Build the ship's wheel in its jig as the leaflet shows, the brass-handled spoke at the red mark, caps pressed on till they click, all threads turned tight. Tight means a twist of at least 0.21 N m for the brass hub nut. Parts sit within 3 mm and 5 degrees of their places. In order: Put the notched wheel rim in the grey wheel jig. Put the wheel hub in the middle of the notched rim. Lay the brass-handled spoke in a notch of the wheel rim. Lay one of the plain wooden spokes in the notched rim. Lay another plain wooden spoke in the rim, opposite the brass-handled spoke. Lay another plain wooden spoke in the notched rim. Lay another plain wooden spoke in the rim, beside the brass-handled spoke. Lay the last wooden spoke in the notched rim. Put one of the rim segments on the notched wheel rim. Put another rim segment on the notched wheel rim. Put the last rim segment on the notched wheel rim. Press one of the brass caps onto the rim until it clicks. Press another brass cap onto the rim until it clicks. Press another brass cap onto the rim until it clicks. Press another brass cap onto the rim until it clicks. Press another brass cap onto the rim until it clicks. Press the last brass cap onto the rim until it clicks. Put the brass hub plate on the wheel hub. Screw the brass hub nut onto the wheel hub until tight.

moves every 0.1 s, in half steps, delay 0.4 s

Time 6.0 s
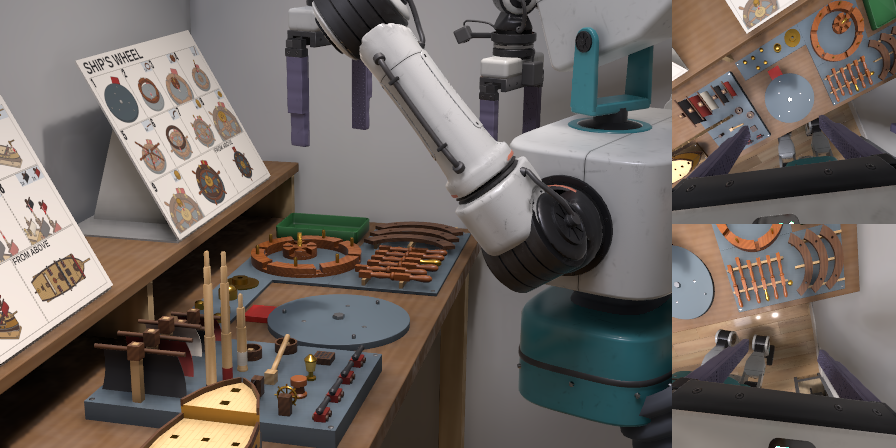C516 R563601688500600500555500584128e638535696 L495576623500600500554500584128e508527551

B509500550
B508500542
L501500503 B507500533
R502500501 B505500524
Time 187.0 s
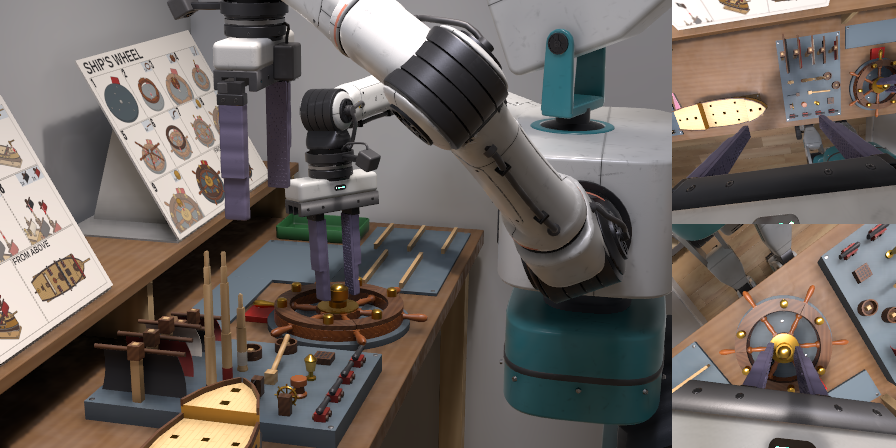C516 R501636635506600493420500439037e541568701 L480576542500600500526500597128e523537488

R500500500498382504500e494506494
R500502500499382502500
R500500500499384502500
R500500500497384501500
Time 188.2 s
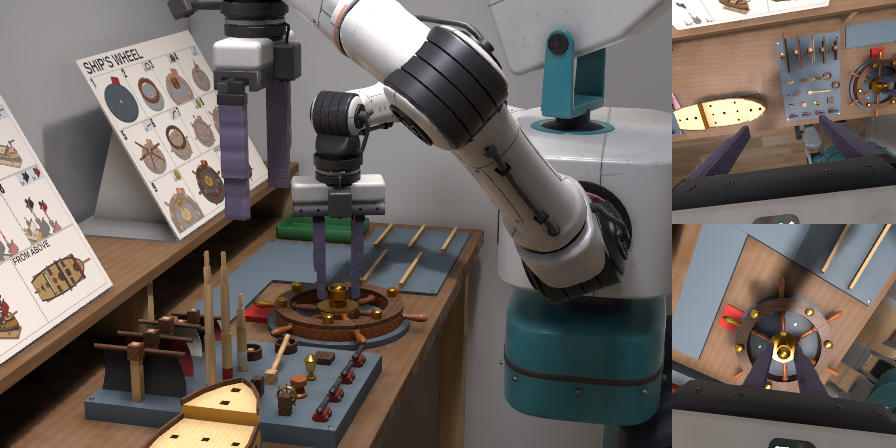C516 R501636635499600503596500528037e536576699 L480576542500600500526500597128e523537488

R500500500501384498500
R500500500501382498500
R500502500501382498500
R500500500501384498500
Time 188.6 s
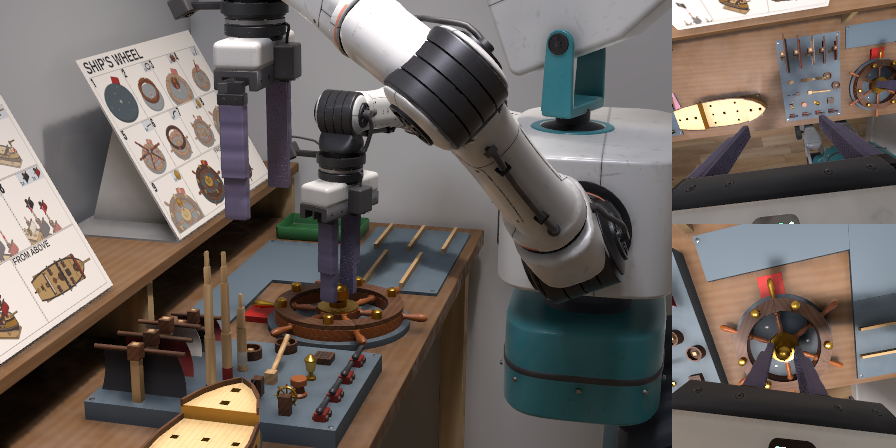C516 R501636635498600501549501587037e537579701 L480576542500600500526500597128e523537488

R500500500501392498500
R500500500501432498500
R500500500500476500500
R500500500
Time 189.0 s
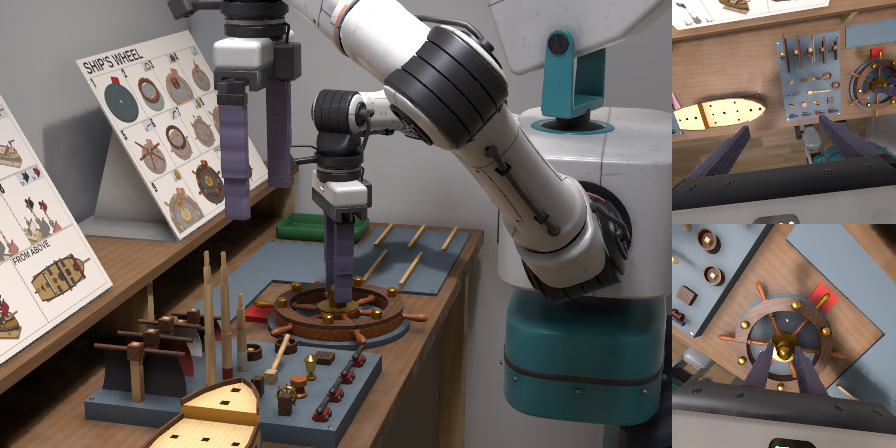C516 R501636635499600499454500589037e537581700 L480576542500600500526500597128e523537488

hold
R500500500500500500463
hold
hold
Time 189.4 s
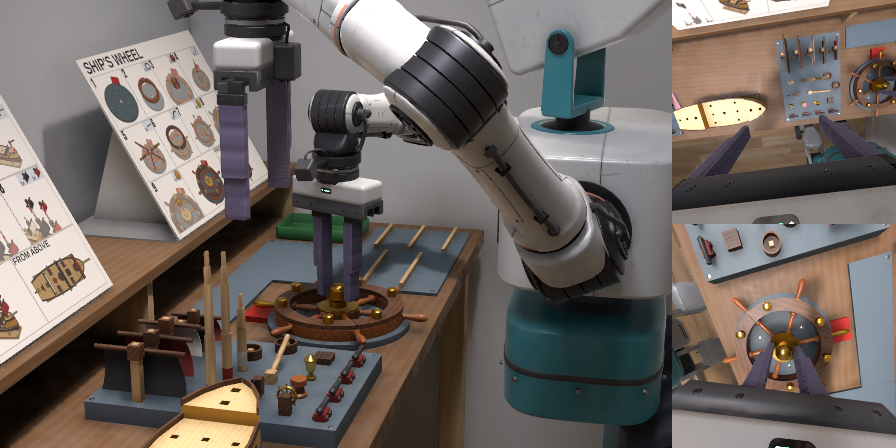C516 R501636635500600500422500562037e536582700 L480576542500600500526500597128e523537488

hold
hold
hold
R500500500502508501500
R500500500502550501500
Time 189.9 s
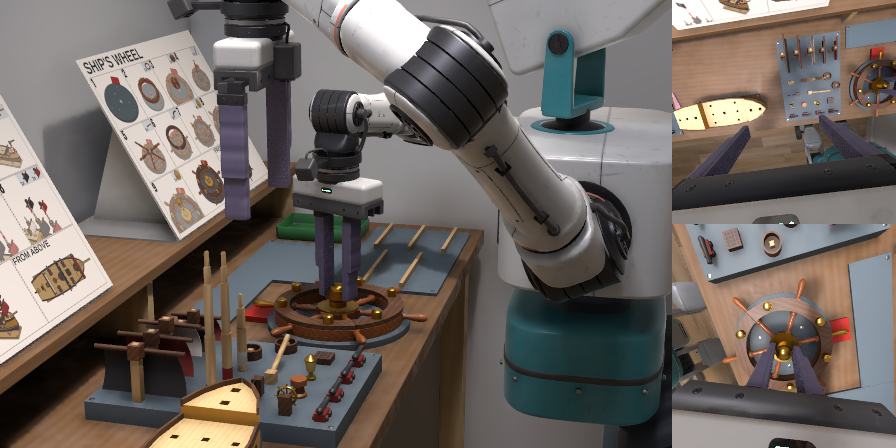C516 R501636635500600500422500562029e536582700 L480576542500600500526500597128e523537488

R500502500500594500500e504486502
R500502500500612500500
R500502500500616500500
R499502502500618500500
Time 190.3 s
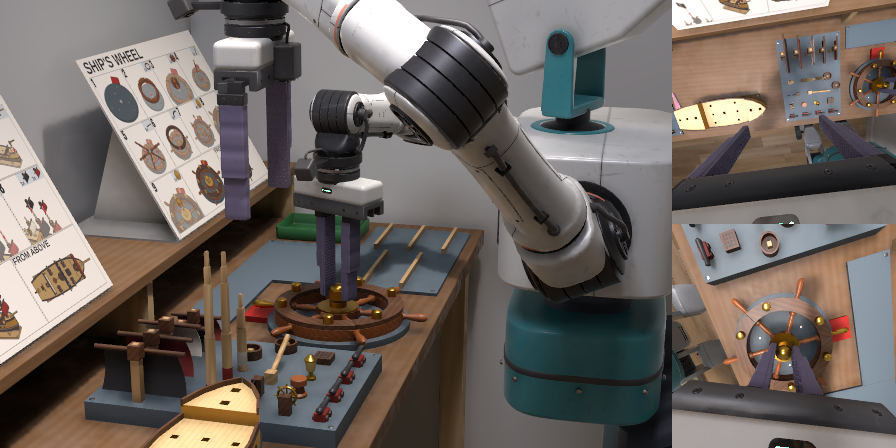C516 R501636635500600500433500574028e536582700 L480576542500600500526500597128e523537488

R499502502500618500500
R499502502501616498500
R499502502501616498500
R499502502500618500500e503484499
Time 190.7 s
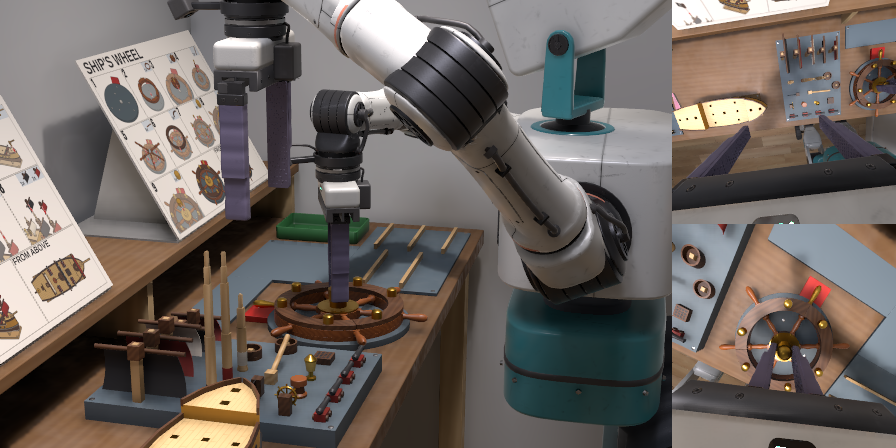C516 R501636635500600500513500599028e537579700 L480576542500600500526500597128e523537488

R499502502500618500500
R499502502500618500500
R499502502501618498500
R499502502501618498500
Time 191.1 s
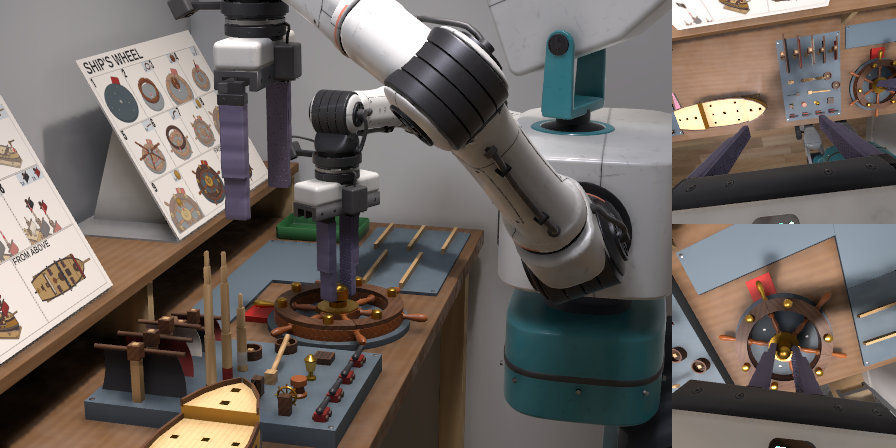C516 R501636635500600500585500553028e537577700 L480576542500600500526500597128e523537488

R500502500500616500500e503484499
R502502501500616500500
R502502501500618500500
R500502500501618498500
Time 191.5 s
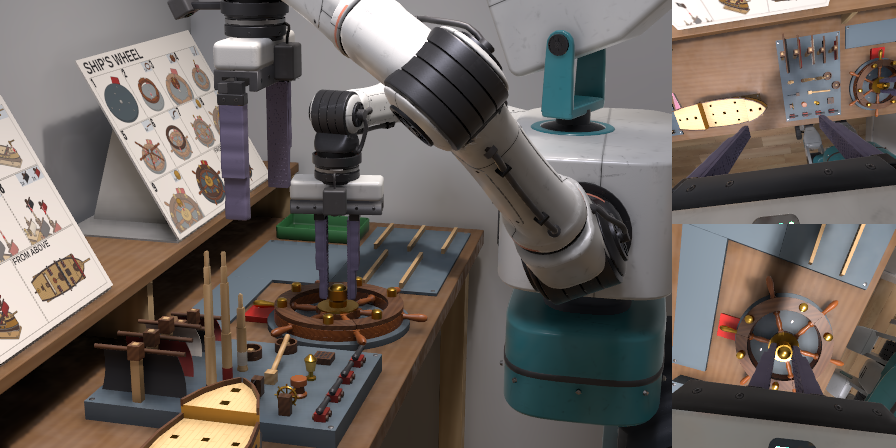C516 R501636635500600500595500467028e538575700 L480576542500600500526500597128e523537488

R500502500501618498500
R500502500500618500500e504482497
R502502501500616500500
R500502500500616500500
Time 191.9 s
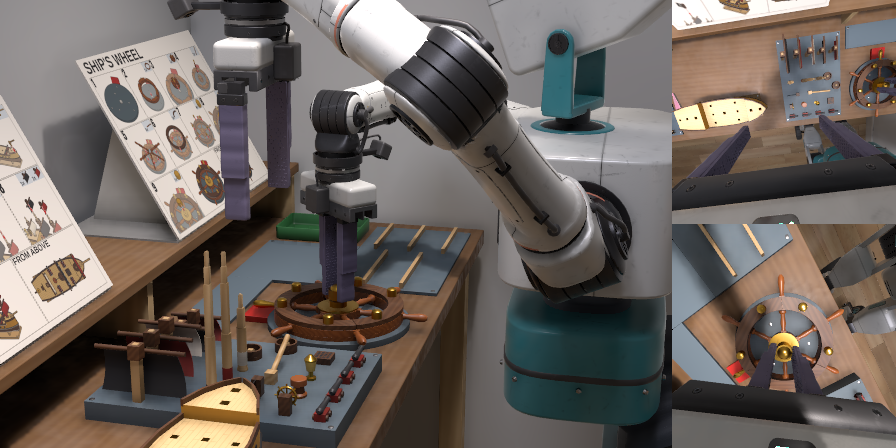C516 R501636635500600500535500406028e538572700 L480576542500600500526500597128e523537488

R500502500500618500500
R500502500500618500500
R500502500500616500500e505480498
R500502500500616500500
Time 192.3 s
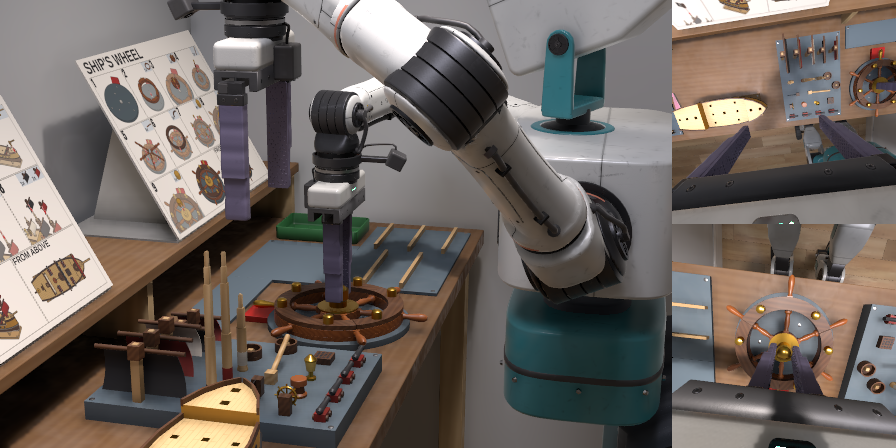C516 R501636635500600500450500414028e539568700 L480576542500600500526500597128e523537488

R500502500500610500510
R500500500500568500509
R500500500500524500500
hold
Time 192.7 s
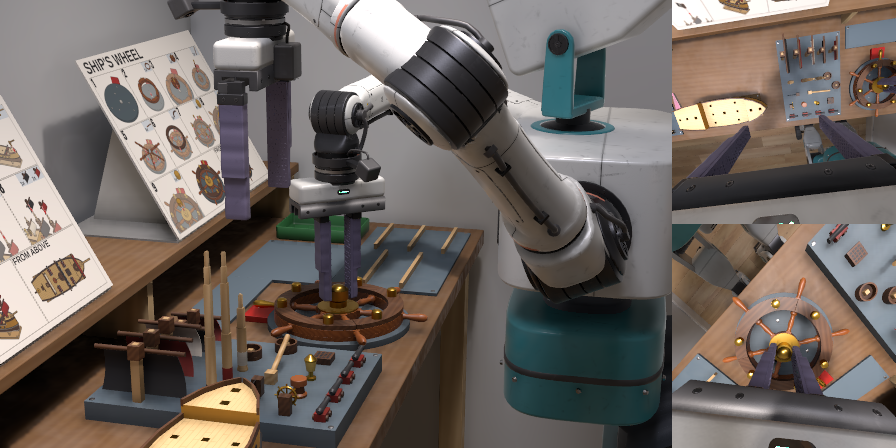C516 R501636635500600500401500484028e540564699 L480576542500600500526500597128e523537488

R500500500500492500500
R500500500500450500500
R500500500500406500500
R500500500500386500500
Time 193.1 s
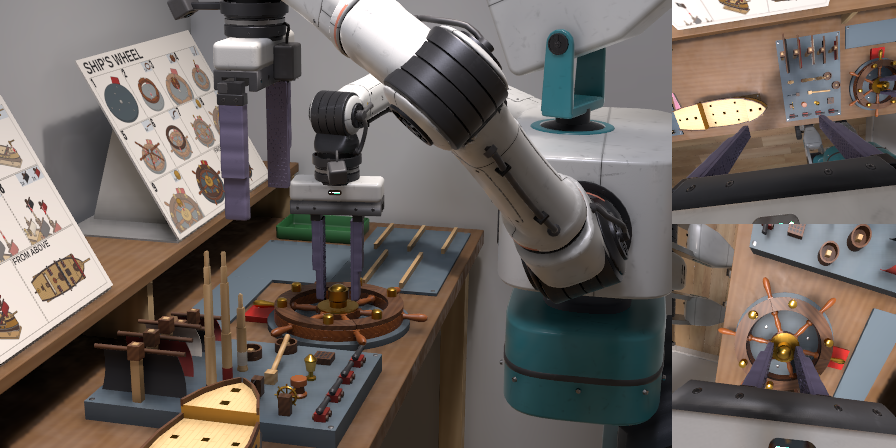C516 R501636635500600500401500515037e540563699 L480576542500600500526500597128e523537488

R500500500499384502500e500512504
R500500500499384502500
R500500500500382500500
R500500500500382500500
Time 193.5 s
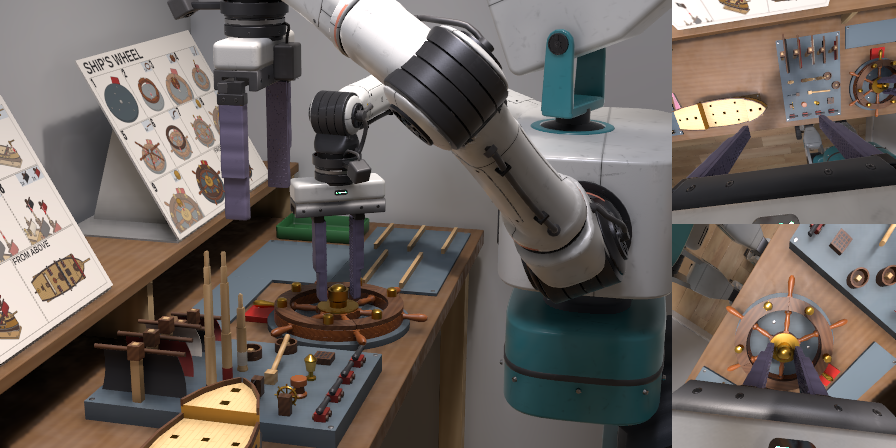C516 R501636635501600500409501458037e539566699 L480576542500600500526500597128e523537488

R498500499500382500500
R500500500500384500500
R500502500500384500500e497512501
R500500500499382502500
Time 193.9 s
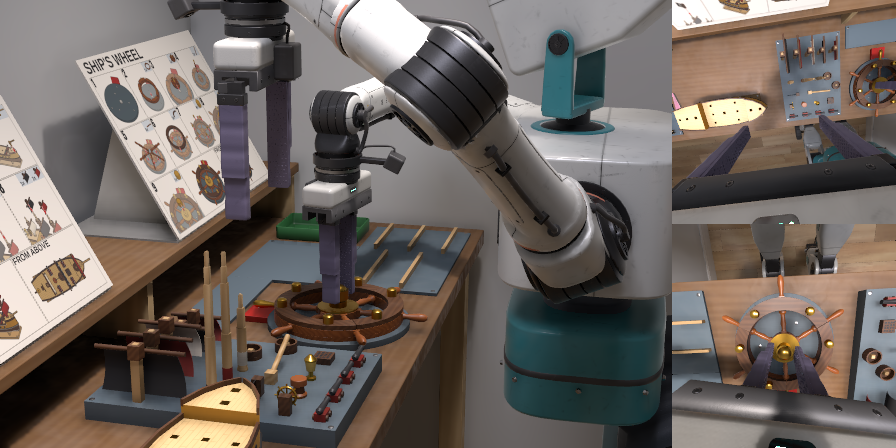C516 R501636635500600500475500403037e539570700 L480576542500600500526500597128e523537488

R500500500500382500500
R500500500500384500500
R500500500500384500500e499508502
R500500500500382500500
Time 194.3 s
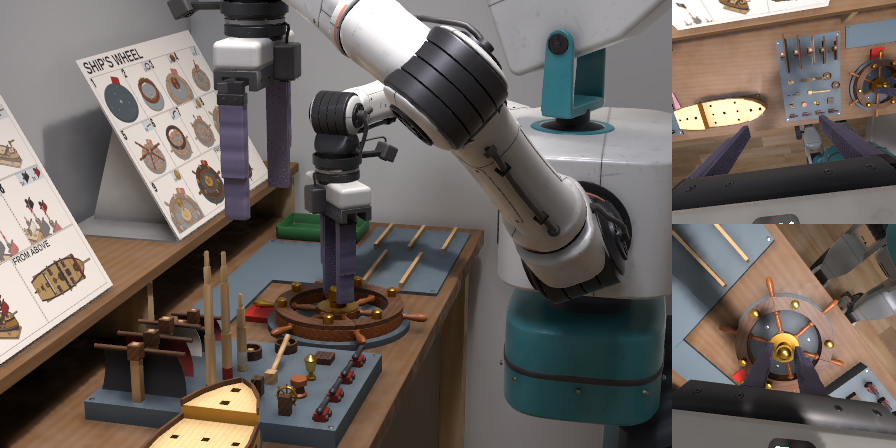C516 R501636635500600500550500413037e538572700 L480576542500600500526500597128e523537488

R500500500500382500500
R500502500500384500500
R500500500500384500500
R500500500500382500500e498506499
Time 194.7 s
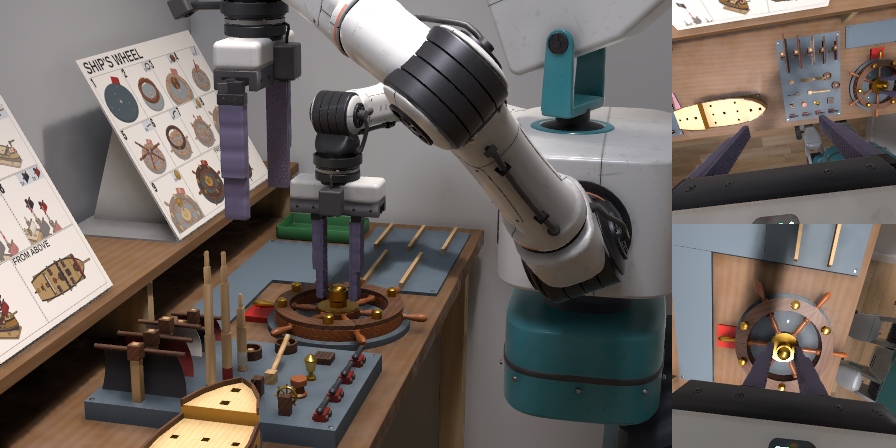C516 R501636635500600500600500495037e538575701 L480576542500600500526500597128e523537488

R500500500500382500500
R500500500500384500500
R500500500500384500500
R500500500500382500500
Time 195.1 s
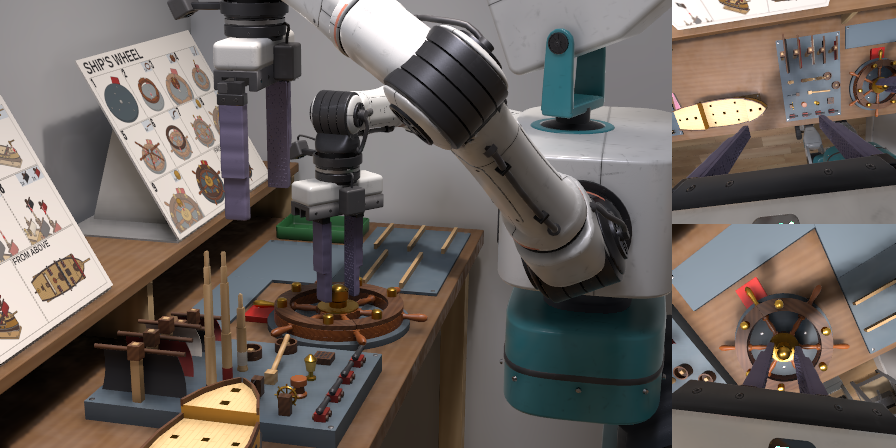C516 R501636635500600500567500574037e537578701 L480576542500600500526500597128e523537488

R500500500500382500500
R500500500502384501500e498504499
R500500500502392501500
R500500500500432500500
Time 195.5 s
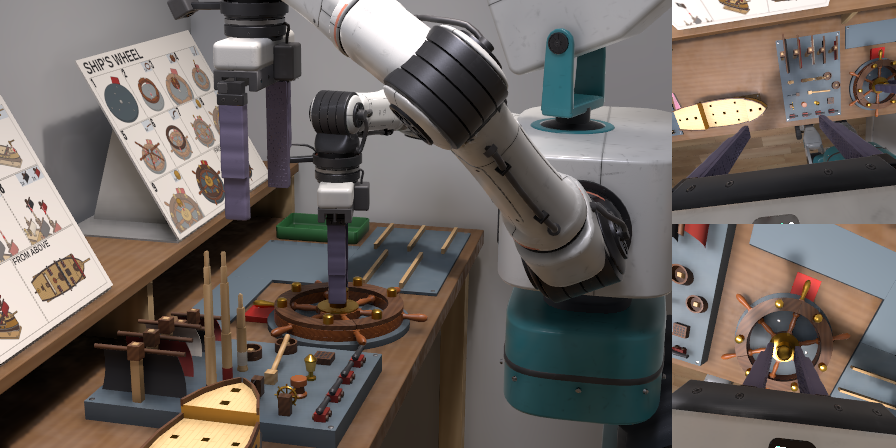C516 R501636635500600499485501599037e537581700 L480576542500600500526500597128e523537488

R500500500500476500500
hold
R500500500500500500500
hold
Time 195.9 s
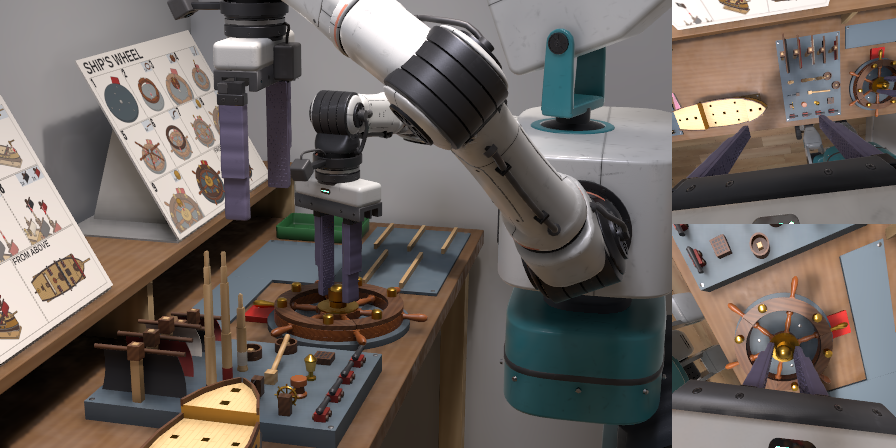C516 R501636635500600500425500566037e536582700 L480576542500600500526500597128e523537488

hold
R500500500500500500463
hold
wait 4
R500500500500510500500
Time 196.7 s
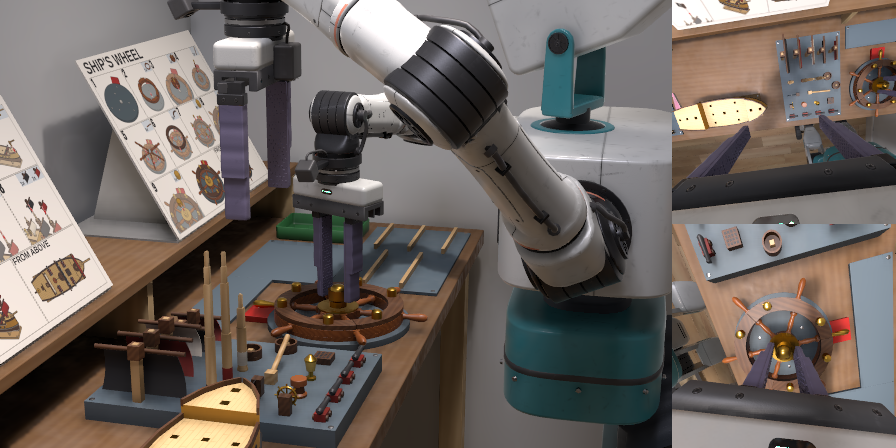C516 R501636635500600500422500562037e536582700 L480576542500600500526500597128e523537488

R500500500500550500500
R500500500500592500500
R500500500500612500500e501486498
R500500500500618500500
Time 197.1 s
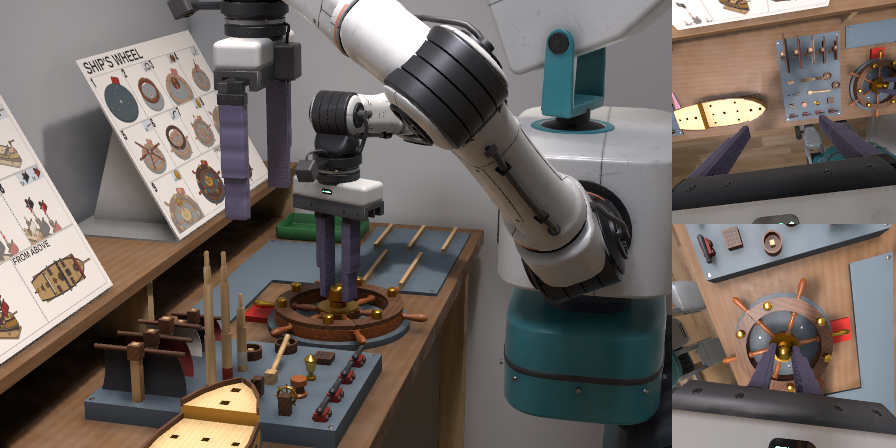C516 R501636635500600500423500564028e536582700 L480576542500600500526500597128e523537488

R499500502500618500500
R499500502500616500500
R499500502500618500500
R499500502500618500500e503484499
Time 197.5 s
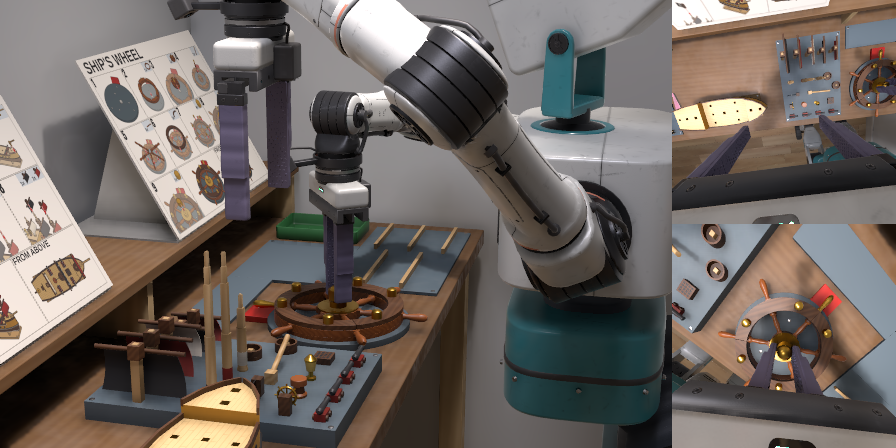C516 R501636635500600500491500600028e537580700 L480576542500600500526500597128e523537488

R499500502500618500500
R499500502500618500500
R499500502503616499500
R499500502501616498500
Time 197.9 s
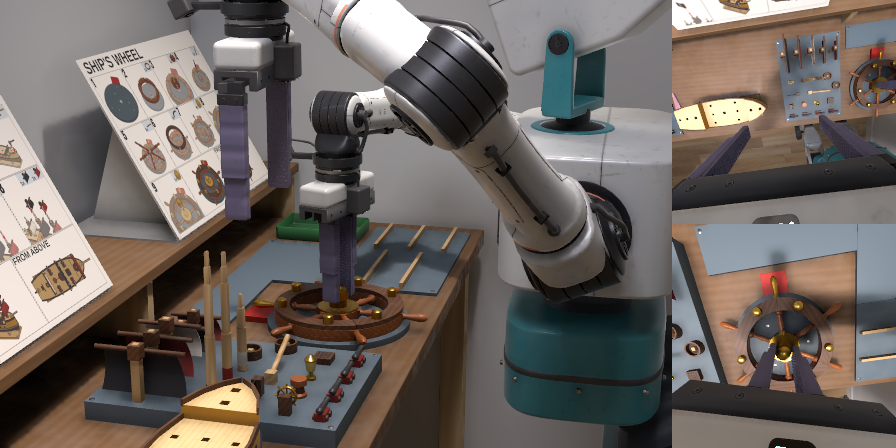C516 R501636635500600500563500578028e537579700 L480576542500600500526500597128e523537488

R499500502500618500500
R501500503502618501500e504480500
R501502503502618501500
R501502503501618498500
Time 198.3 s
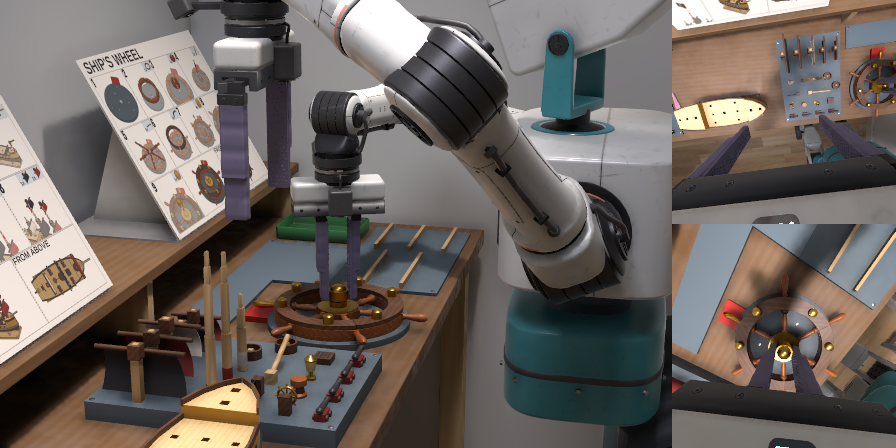C516 R501636635500600500600500501028e537576700 L480576542500600500526500597128e523537488

R501500503501616498500
R502500501503616499500
R502500501502618501500
R500500500500618500500e504480497
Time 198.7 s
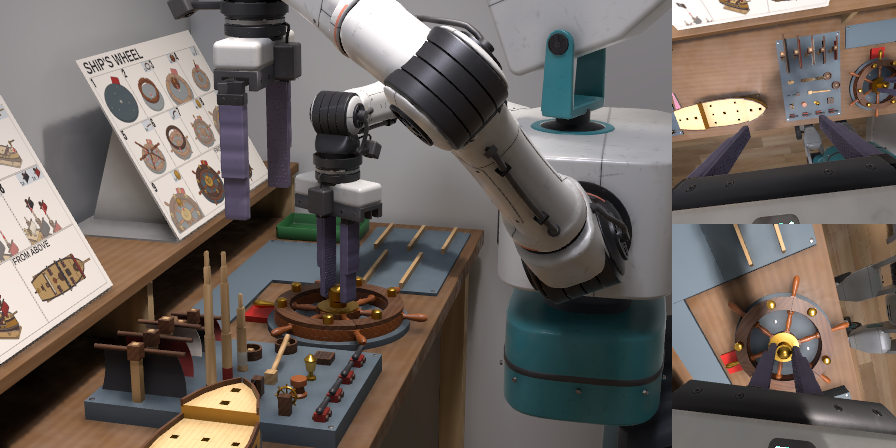C516 R501636635500600500554500416028e538573700 L480576542500600500526500597128e523537488

R500500500500616500500
R500500500501616498500
R500500500500618500500
R500500500500618500500
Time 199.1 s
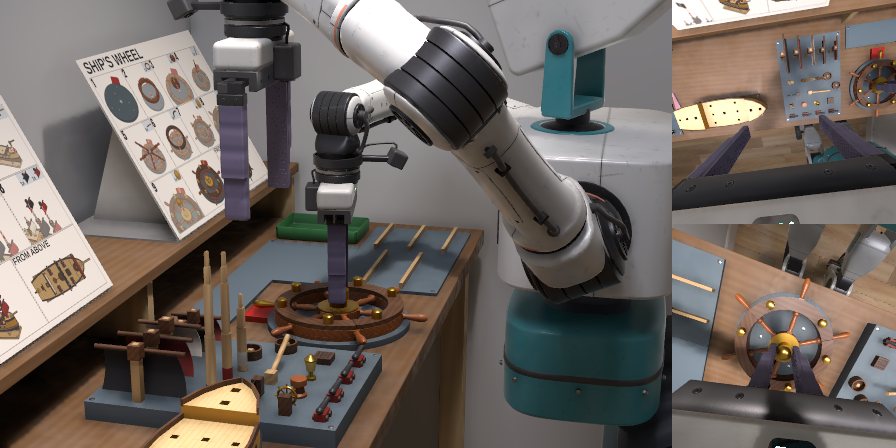C516 R501636635500600500469500405028e539569700 L480576542500600500526500597128e523537488

R500500500500618500500e505480496
R500500500500608500510
R500500500500568500509
hold
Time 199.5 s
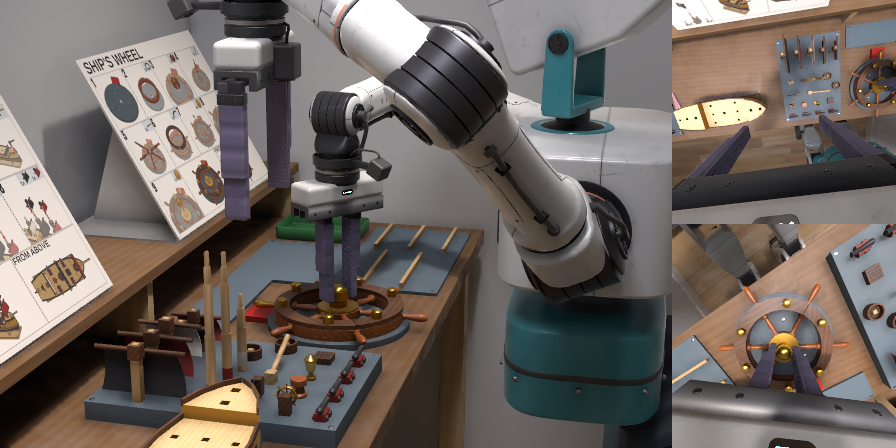C516 R501636635500600500407500463028e540566700 L480576542500600500526500597128e523537488

R500500500500504500500
hold
hold
R500500500500490500500
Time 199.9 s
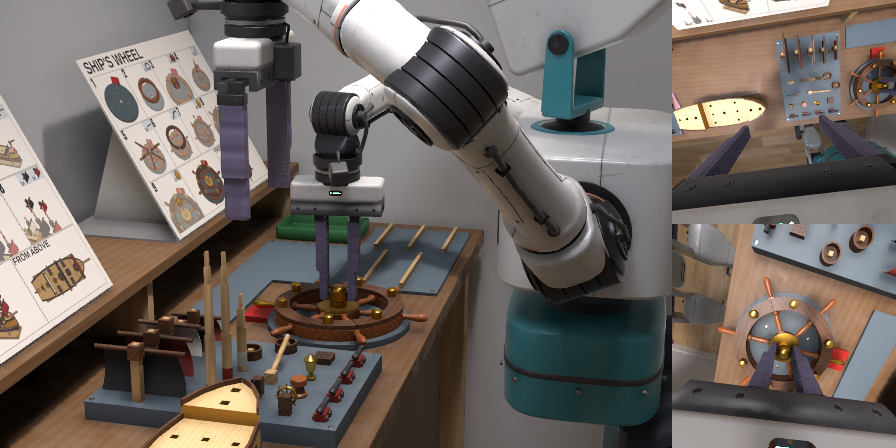C516 R501636635500600500401500515030e540564699 L480576542500600500526500597128e523537488

R500500500500450500500
R500500500500408500500
R500502500500388500500
R500500500500382500500e498512504
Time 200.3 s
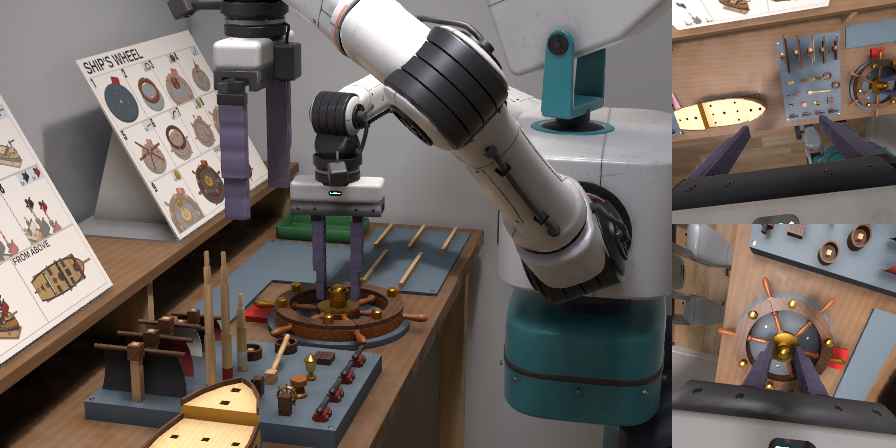C516 R501636635500600500401500514037e540564699 L480576542500600500526500597128e523537488

R500500500500382500500
R500500500500384500500
R500500500500384500500
R500500500500382500500
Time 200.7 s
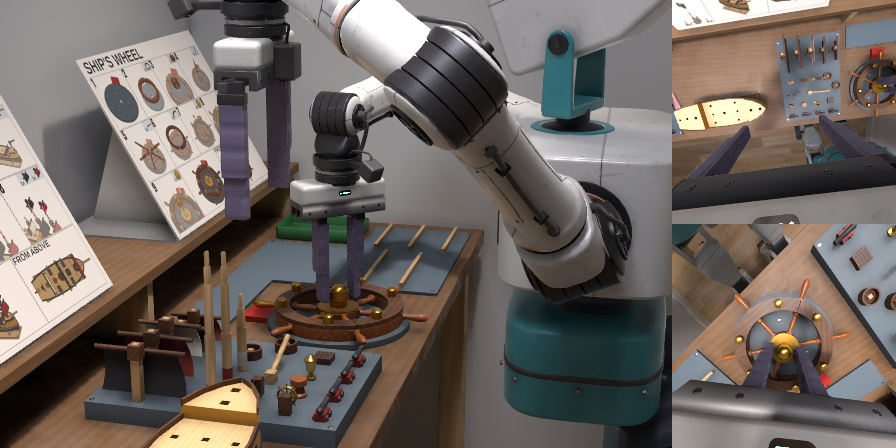C516 R501637635500600500421500439037e539567700 L480576542500600500526500597128e523537488

R500500500500382500500
R500500500500382500500e499508502
R500500500500384500500
R500500500500384500500
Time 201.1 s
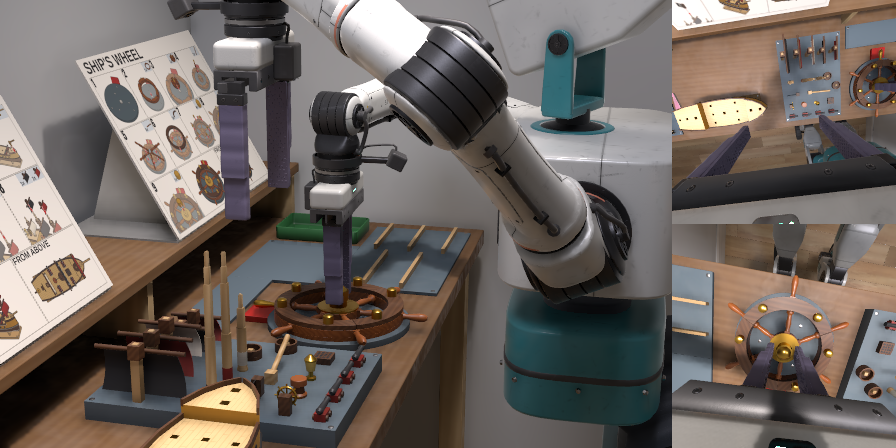C516 R501636635500600500497500400037e538571700 L480576542500600500526500597128e523537488

R500502500498382499500
R500500500498382499500
R500500500500384500500
R498500499500384500500e496508498
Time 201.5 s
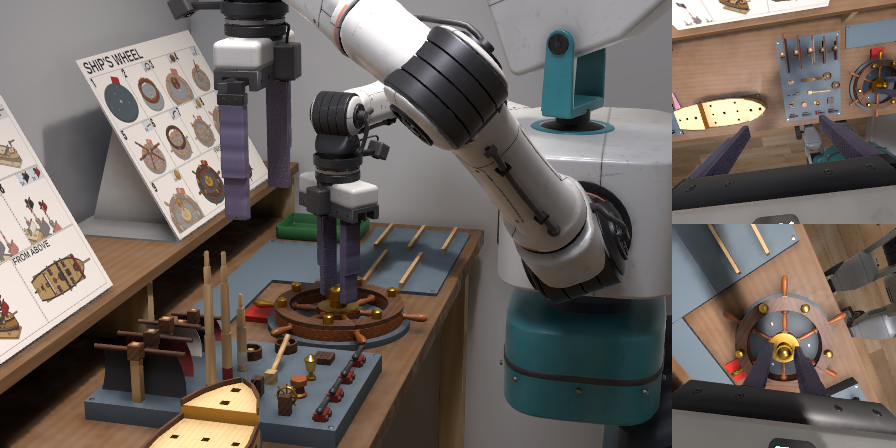C516 R501636635500600500568500426037e538573700 L480576542500600500526500597128e523537488

R500502500500382500500
R500500500500382500500
R500500500500384500500
R500500500500384500500e498508499
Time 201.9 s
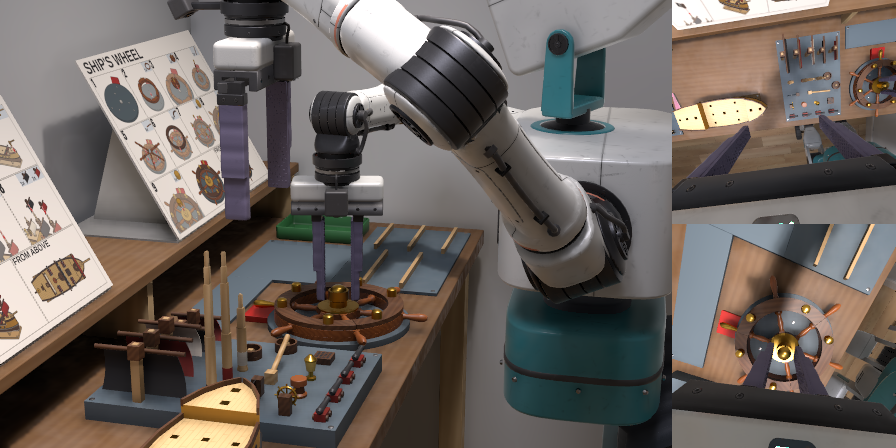C516 R501637635500600500599500517037e537577700 L480576542500600500526500597128e523537488

R500500500500382500500
R500500500500382500500
R500500500500384500500
R500500500500384500500e500500500
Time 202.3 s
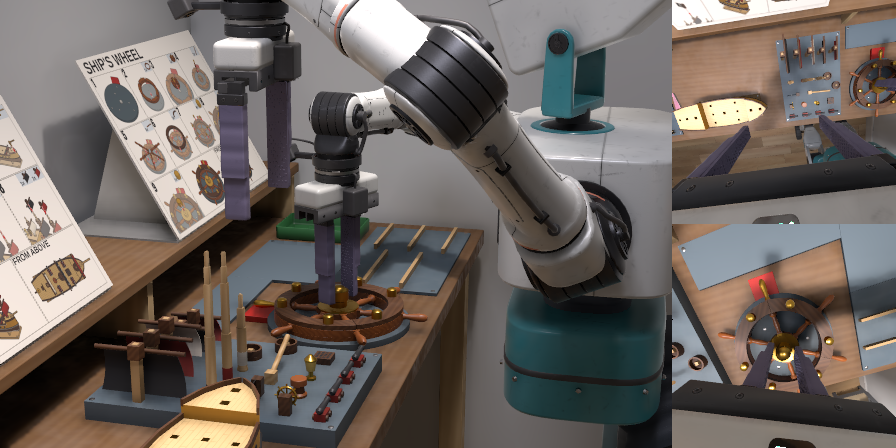C516 R501637635500600500549500587037e537579700 L480576542500600500526500597128e523537488

R500500500500382500500
R500500500500390500500
R500500500500432500500
hold
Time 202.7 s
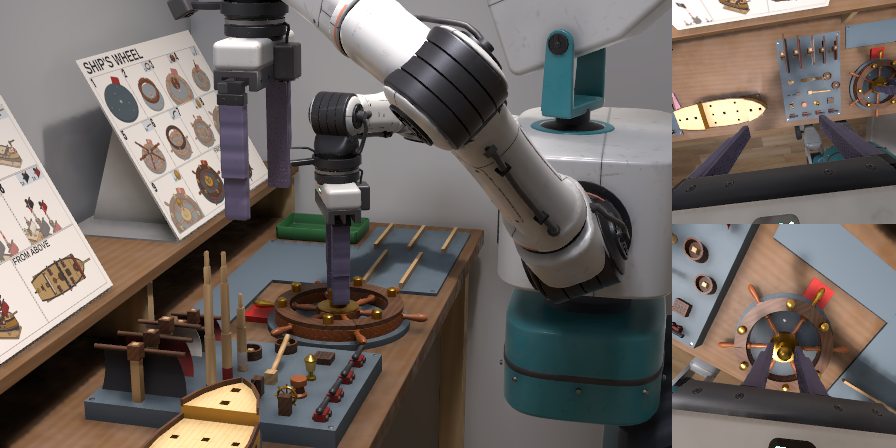C516 R501637635500600500464500593037e537581700 L480576542500600500526500597128e523537488

hold
R500500500500500500500
hold
hold
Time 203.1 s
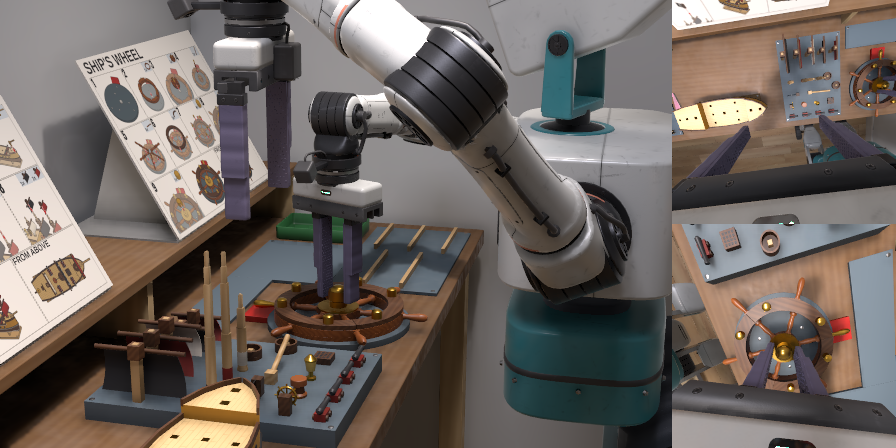C516 R501637635500600500422500562037e536582700 L480576542500600500526500597128e523537488

R500500500500500500463
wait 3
R500500500500510500500
R500500500500550500500
R500500500500592500500
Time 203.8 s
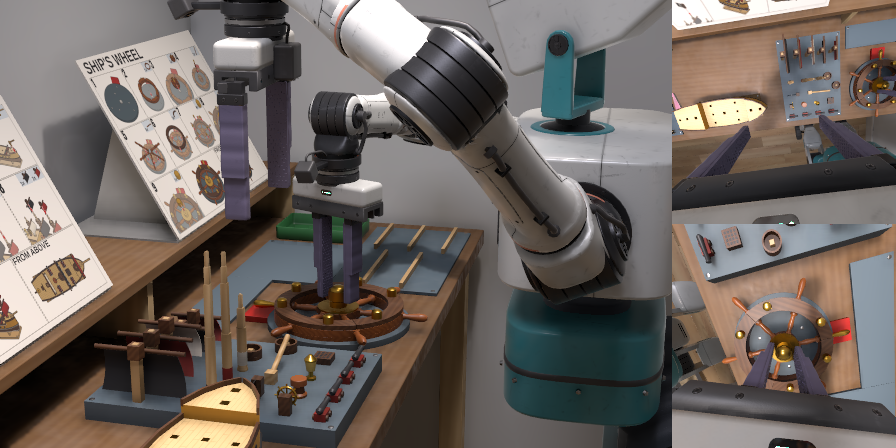C516 R501637635501600500422500562029e536582700 L480576542500600500526500597128e523537488

R500500500500612500500
R500500500500618500500
R500500500500618500500e504486502
R499500502500616500500
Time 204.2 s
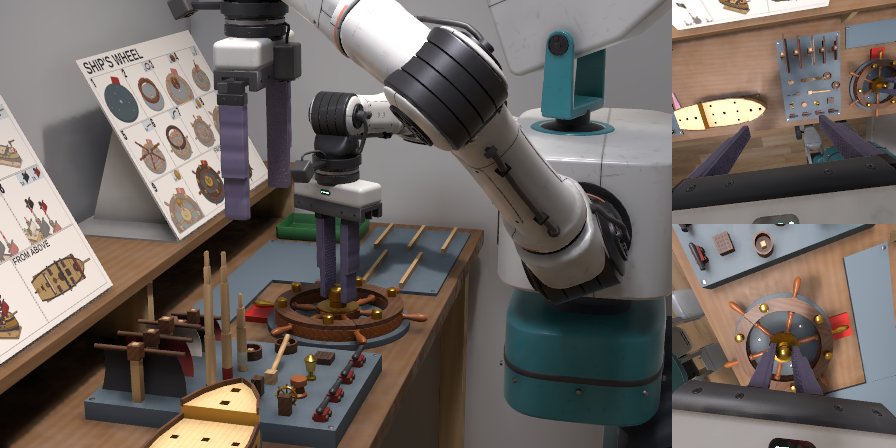C516 R501637635500600500433500574028e536582700 L480576542500600500526500597128e523537488

R499500502500616500500
R499500502500618500500
R500500500502618501500
R500500500502618501500
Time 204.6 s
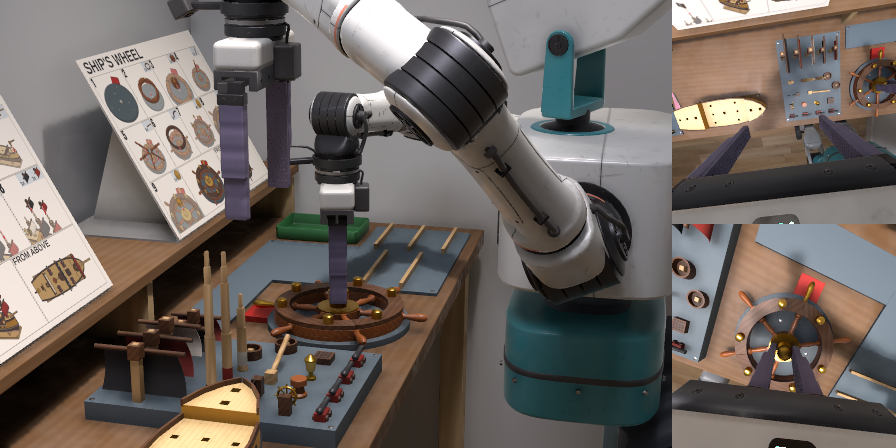C516 R501637635500600500524500597028e537579700 L480576542500600500526500597128e523537488

R499500502500618500500e503484499
R499500502500618500500
R499500502500616500500
R500500500500616500500
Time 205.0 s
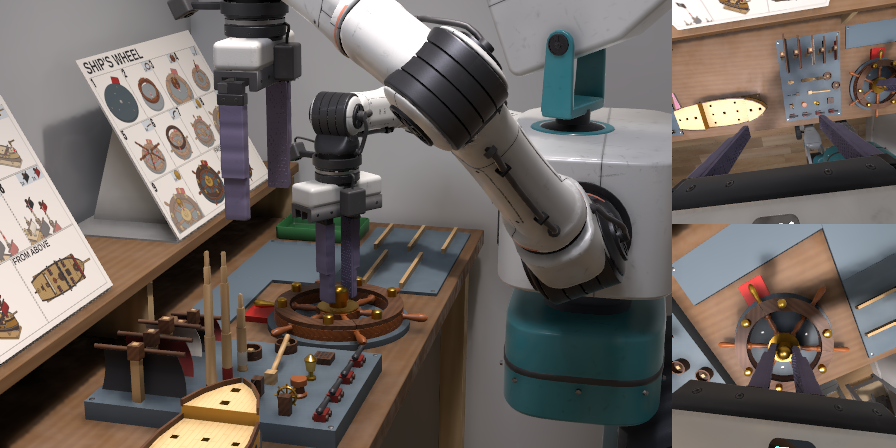C516 R501637635500600500590500543028e537577700 L480576542500600500526500597128e523537488

R500500500500618500500
R500500500501618498500e500482496
R500500500501616498500
R500500500502616501500
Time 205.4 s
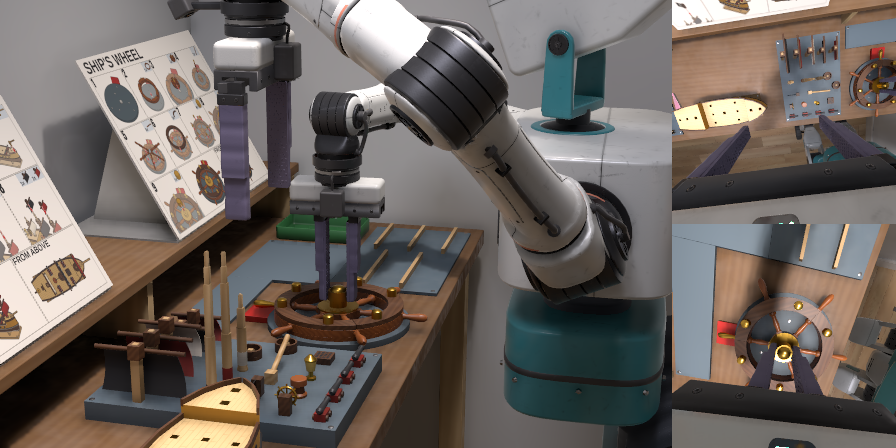C516 R501637635500600500595500468028e538575701 L480576542500600500526500597128e523537488

R500500500502618501500
R500500500500618500500
R500500500500618500500e505480498
R500500500500618500500
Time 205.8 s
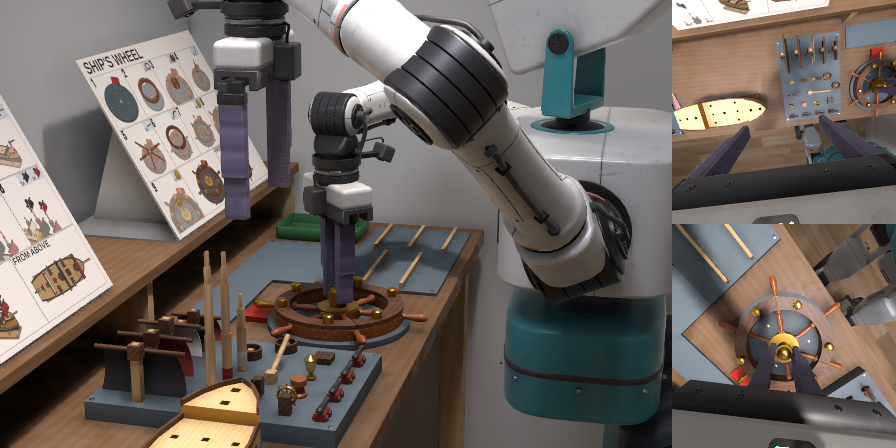C516 R501637635500600500535500406028e538572700 L480576542500600500526500597128e523537488

R500500500500616500500
R500500500500616500500
R500500500500618500500
R500500500500610500510
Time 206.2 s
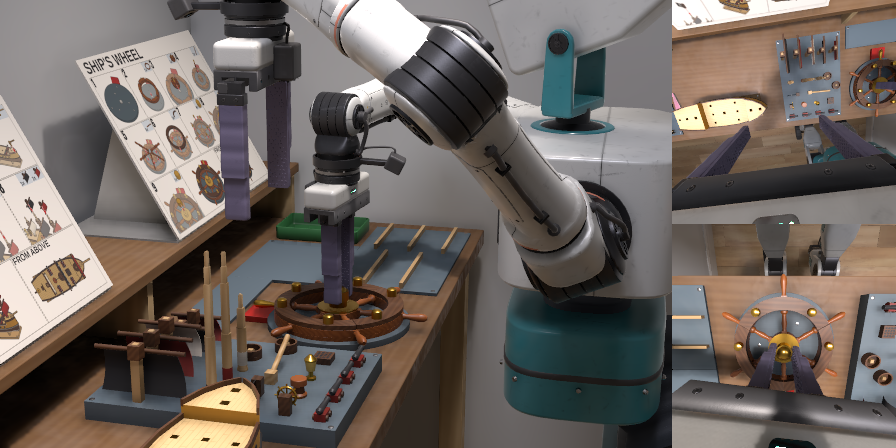C516 R501637635500600500440500420028e539568700 L480576542500600500526500597128e523537488

R500500500500568500509e504484497
R500500500500524500500
hold
hold
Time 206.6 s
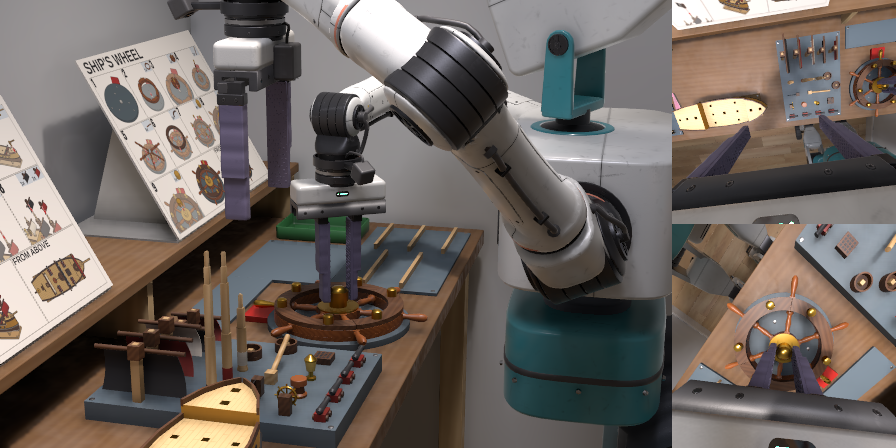C516 R501637635500600500401500485028e540566699 L480576542500600500526500597128e523537488

hold
R500500500500492500500
R500500500500452500500
R499500502500410500500
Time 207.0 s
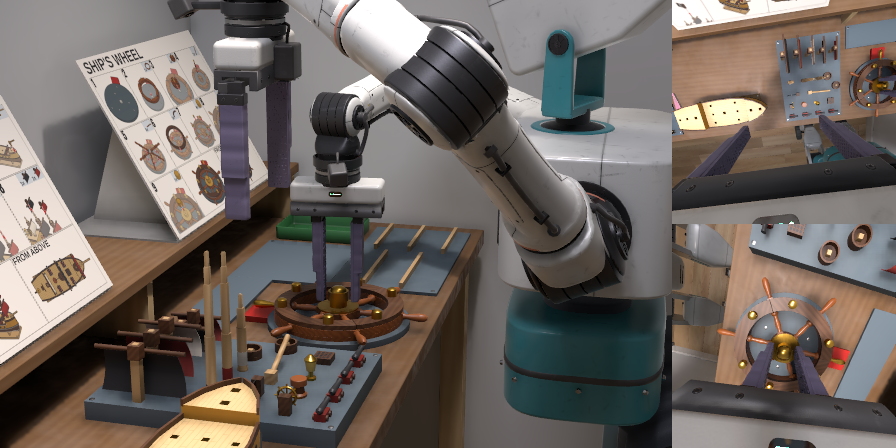C516 R501637635500600500401500515037e540564699 L480576542500600500526500597128e523537488

R500500500500390500500
R500500500500386500500
R500502500500386500500
R500500500500388500500e497510501
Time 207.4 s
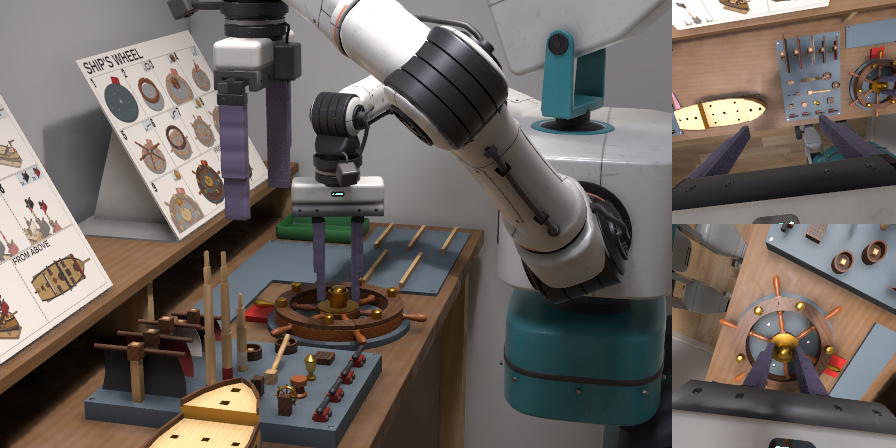C516 R501637635500600500402500480037e540566699 L480576542500600500526500597128e523537488

R500500500500388500500
R500500500500386500500
R500500500500386500500
R500500500500388500500
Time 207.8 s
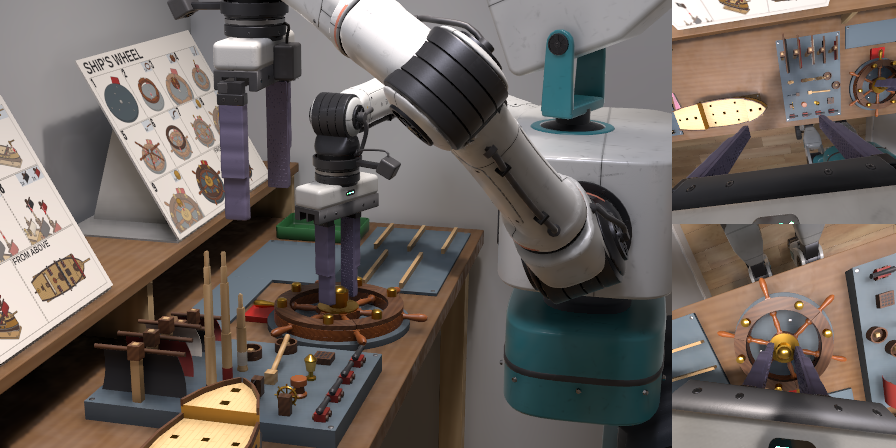C516 R501637635500600500451500413037e539569700 L480576542500600500526500597128e523537488

R500500500500388500500
R500500500500386500500e499508502
R500500500500386500500
R500500500500388500500
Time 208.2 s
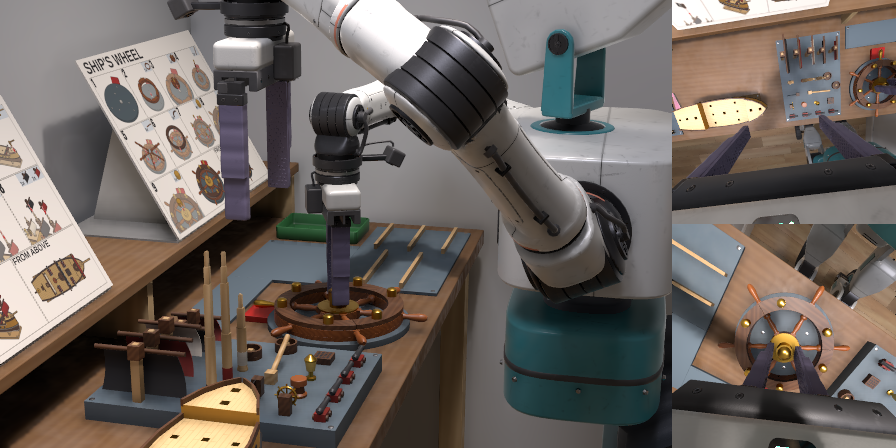C516 R501637635500600500533500406037e538573700 L480576542500600500526500597128e523537488

R500502500498388499500
R500500500500386500500
R500500500500386500500
R500500500500386500500e498506499
